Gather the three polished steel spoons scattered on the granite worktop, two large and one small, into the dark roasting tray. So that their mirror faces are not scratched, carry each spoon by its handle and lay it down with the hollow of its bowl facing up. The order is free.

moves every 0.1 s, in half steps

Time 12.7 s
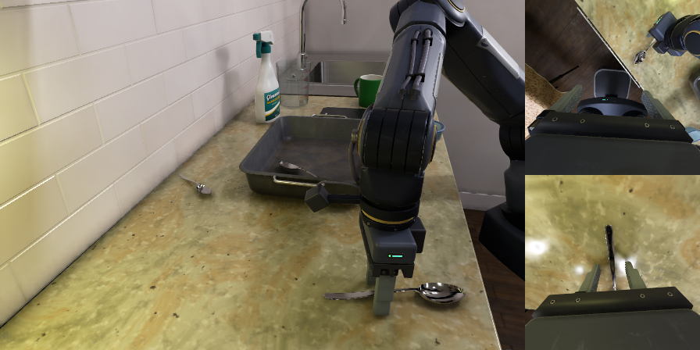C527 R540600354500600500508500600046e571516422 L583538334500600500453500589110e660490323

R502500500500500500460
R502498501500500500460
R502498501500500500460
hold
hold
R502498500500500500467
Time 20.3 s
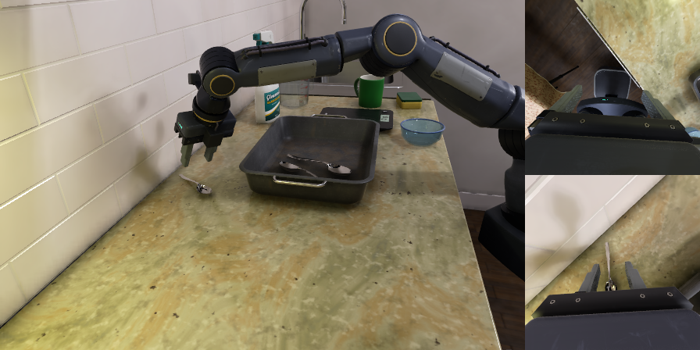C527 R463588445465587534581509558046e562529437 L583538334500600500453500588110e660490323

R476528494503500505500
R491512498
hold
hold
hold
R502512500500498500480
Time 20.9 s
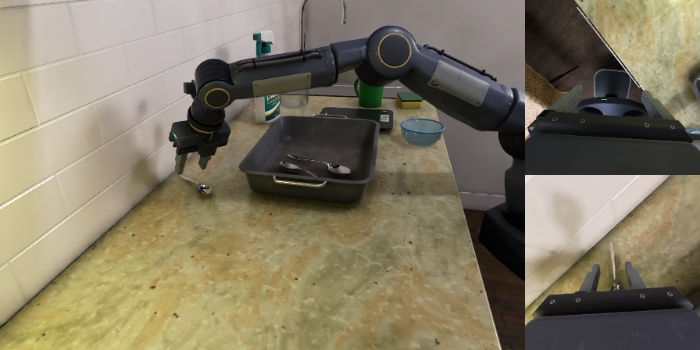C527 R460591445464587535580510559046e559534435 L583538334500600500453500589110e660490323

R500528500500496500500e497512511
R500536500500496500500
R502532500500496500500
R503518497
hold
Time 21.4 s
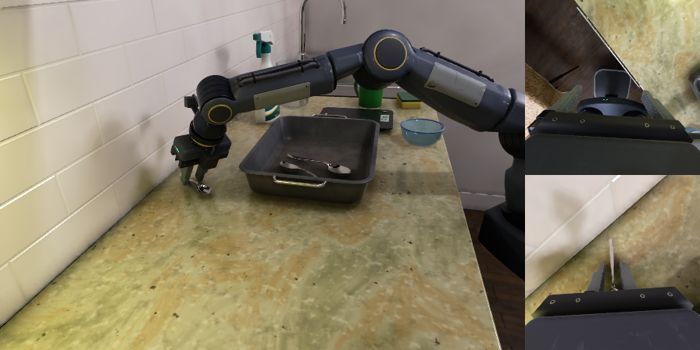C527 R460598445463587534579510561026e558536437 L583538334500600500453500589110e660490323

hold
hold
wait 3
R504498499500500502474
hold
R502498500500500500500
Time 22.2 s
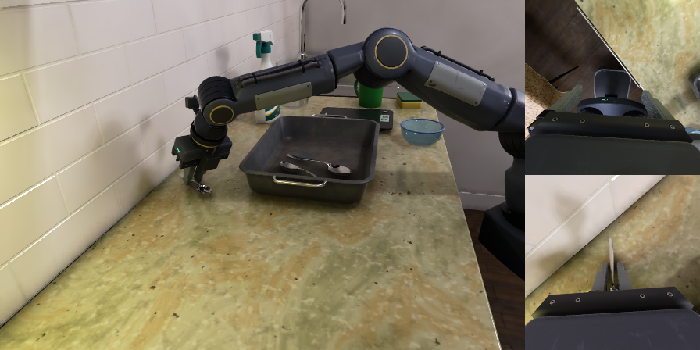C527 R460598445462586534578510561009e559535437 L583538334500600500453500589110e660490323

hold
hold
hold
R504498499
R506488500
R511474503
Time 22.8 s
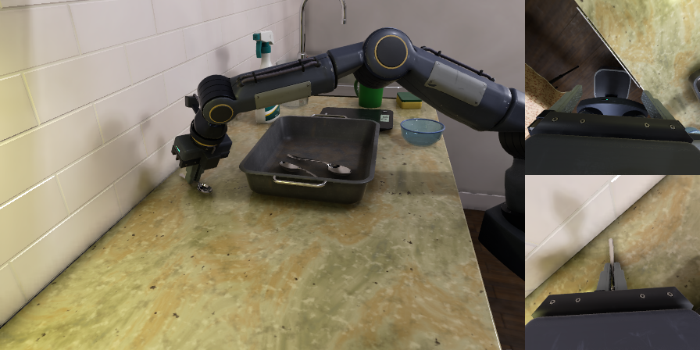C527 R460597445463586534578510561005e559535437 L583538334500600500453500589110e660490323

R521450509
R533432514500498500500
R552426524502498500500
R568430532501498498500
R581440541501498498500
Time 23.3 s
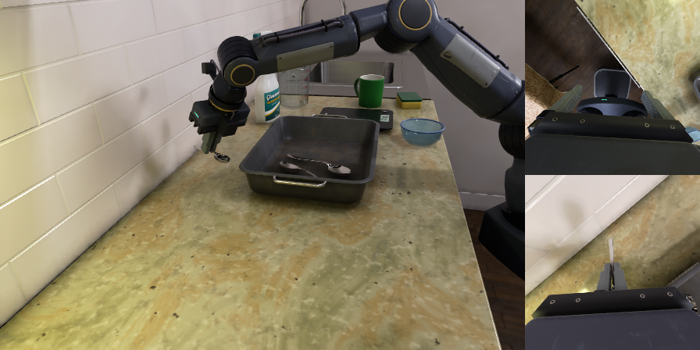C527 R472581451462586534577509563005e569520443 L583538334500600500453500589110e660490323

R588454544501496498500
R592464545
R594472546501498498500e581446535
R599482547501498498500e583452532
R596492545501498496500
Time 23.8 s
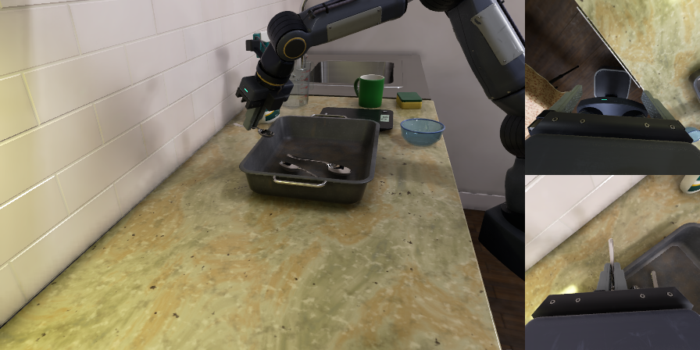C527 R496574463463586534576507565005e591503452 L583538334500600500453500589110e660490323

R597498547501498498500
R597502547500496498500
R597506547500496498500
R597508547501498498500
R590508543501498498500
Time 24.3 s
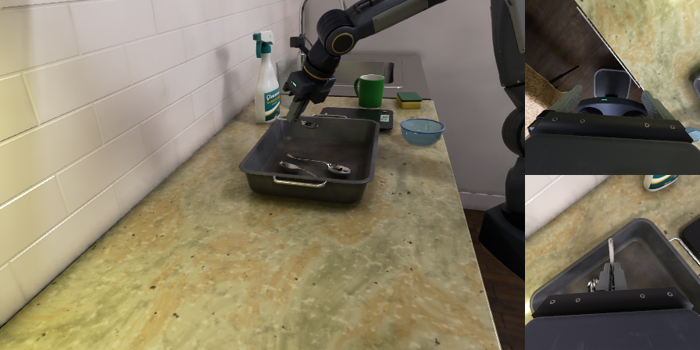C527 R520576476463587534574506567005e612494454 L583538334500600500453500589110e660490323

R575508536
R558506526
R537504515502498500500
hold
R507498502
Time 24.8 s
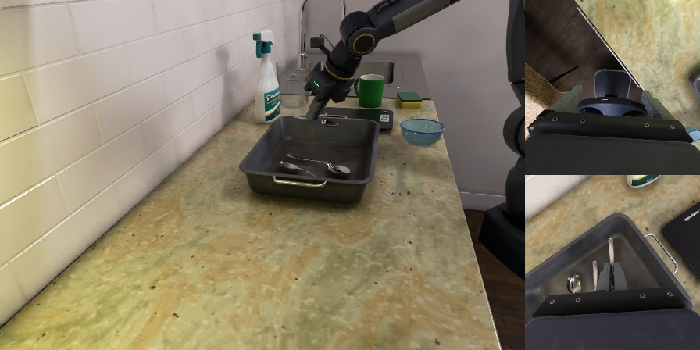C527 R531577481463587534573504568005e622491452 L583538334500600500453500588110e660490323

hold
hold
R504508499
R502522500
R502546500
R502562501
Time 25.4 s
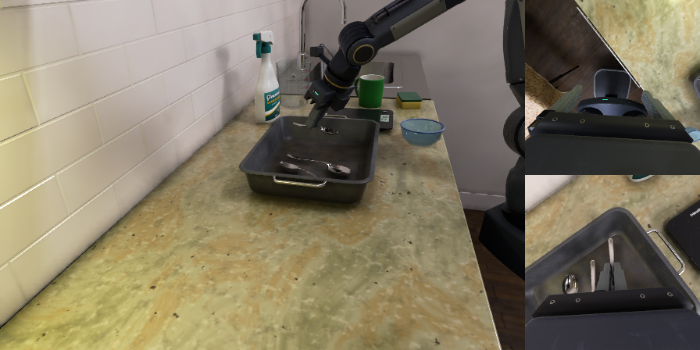C527 R531584481463587534573504568005e619492453 L583538334500600500453500589110e660490323

R504570499
R504562499
R504546499
R502528500500500500515
R502512500
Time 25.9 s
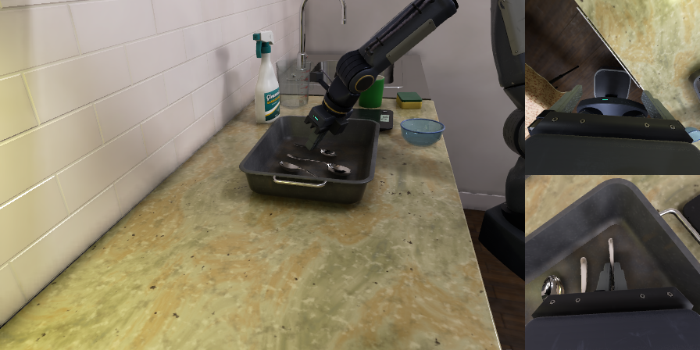C527 R531597481463587534573504568005e611494455 L583538334500600500453500589110e660490323

R502502500
hold
hold
hold
hold
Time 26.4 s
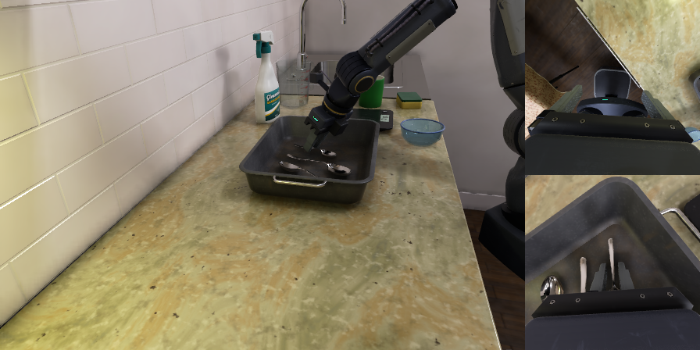C527 R531597481463587534573504568020e611495455 L583538334500600500453500589110e660490323

hold
R506488499
R507476496
R513454493
R518434491500500500540
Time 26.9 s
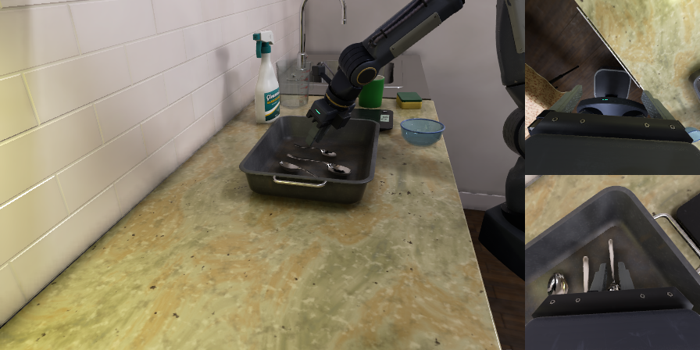C527 R532591480463587534573504568020e614493454 L583538334500600500453500589110e660490323

R526416487500500500540
R533412483500500500540
R540410479500500500540
R546412478500500500540
R544420478500500500540
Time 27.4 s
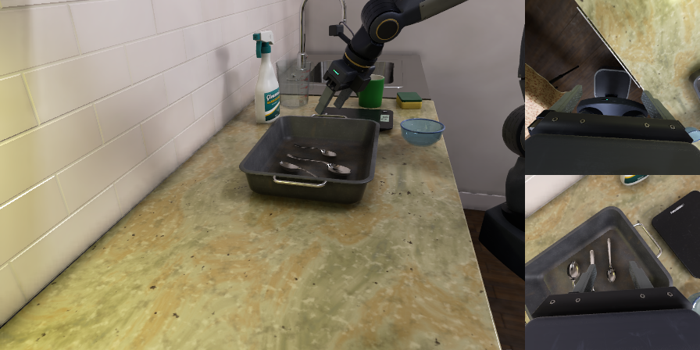C527 R541568476463586534573504568060e634489449 L583538334500600500453500589110e660490323

R538432480500500500540
R528454487500500498540e535498485
R518470491500500498537
R509486496
hold
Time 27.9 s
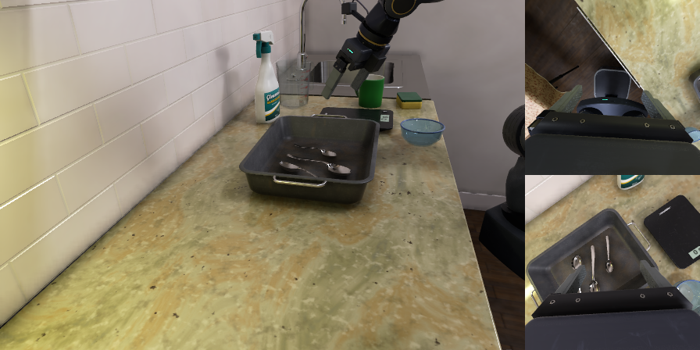C527 R546560473464587534573504568100e643489446 L583538334500600500453500588110e660490323

hold
hold
hold
hold
hold
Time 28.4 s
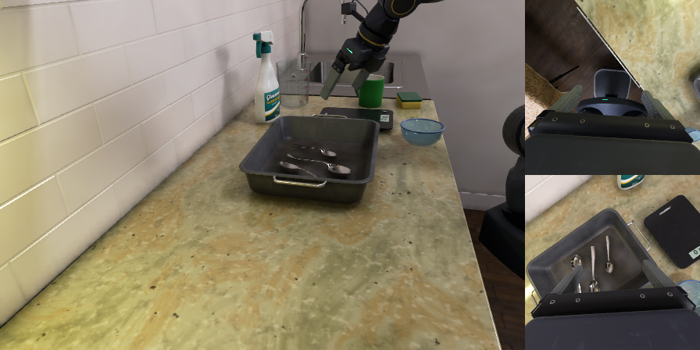C527 R546560473464587534573504568110e643489446 L583538334500600500453500589110e660490323

hold
hold
hold
hold
hold
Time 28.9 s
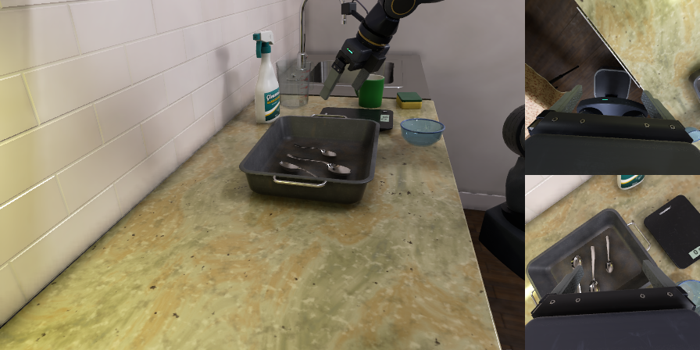C527 R546560473464587534573504568110e643489446 L583538334500600500453500589110e660490323

done
